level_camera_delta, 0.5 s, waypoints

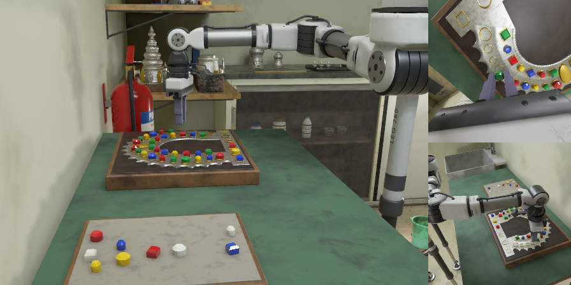R -95 281 1214, 0 100 0, -24 0 -97, 19. Base. Camera 364, 0 28 96, 100 -1 0

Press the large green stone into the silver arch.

R500510501500500500481 B500500500
